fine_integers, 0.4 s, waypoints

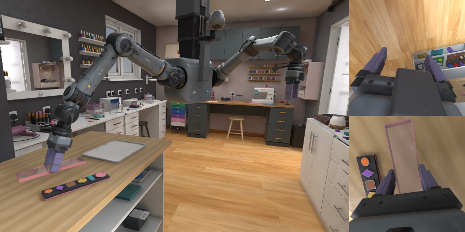R 14 -854 53, 0 -34 -94, -100 0 0, 58. L 592 49 311, 0 0 -100, 0 -100 0, 94. Base. Camera 865 -1084 401, -67 72 -19, 73 68 2
1376,-85381,5328,20329,-20301,3574,5790,59185,4864,31110,-31408,9,2,9400,0,0,0

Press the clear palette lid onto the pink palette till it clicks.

9809,-82398,5135,19872,-20665,3493,4965,59199,4872,31126,-31418,7,-3,9400,-1,0,0
